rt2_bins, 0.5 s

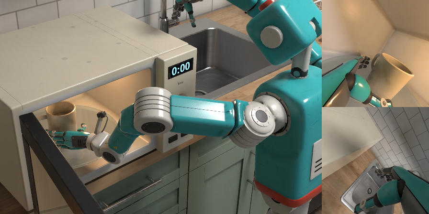R 416 12 300, 0 0 -100, 100 0 0, 63, tips 10 -8 81, 14 69 82, 3 70 83, -8 70 80, -19 69 68. L 445 379 98, 95 -30 -10, -30 -95 0, 63, tips 4 7 79, 14 -87 70, 3 -86 74, -8 -84 73, -21 -84 53. Camera -562 932 847, 65 -56 -52, -65 -76 1

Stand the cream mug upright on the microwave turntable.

0 128 127 128 128 128 128 0 128 128 128 128 128 128 128 128 128 128 128 128 128 128 128 67 109 133 112 93 170 0 131 134 124 128 128 128 128 130 129 128 128 127 128 128 128
